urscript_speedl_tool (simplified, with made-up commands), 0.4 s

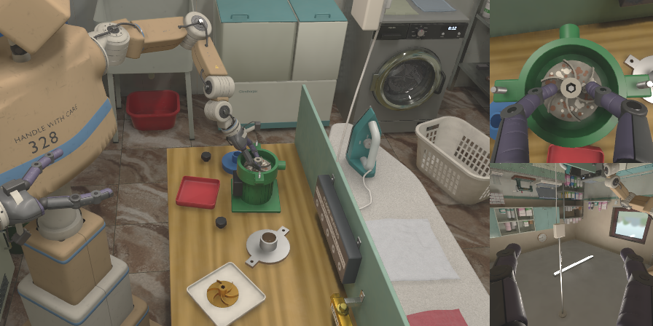R -267 607 699, 66 7 75, -75 -4 66, 126, tips 0 -74 146, 0 74 147. L 91 1064 1322, 56 83 2, 4 0 -100, 36, tips 0 27 146, 0 -26 147. Base. Camera 1226, 3 63 78, 100 -5 0

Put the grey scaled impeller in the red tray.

right: speedl(in_tool([0.000, 0.000, -0.001, 0.00, 0.00, 0.00]), a=5)
right: rq_move(0)
right: set_thumb([0.000, 0.000, 0.000])
right: set_index([0.000, 0.000, 0.000])
left: speedl(in_tool([0.000, 0.000, 0.000, 0.00, 0.00, 0.00]), a=5)
left: rq_move(237)
left: set_thumb([0.000, -0.042, -0.008])
left: set_index([0.000, 0.050, -0.012])
set_base([0.000, 0.000, 0.000])
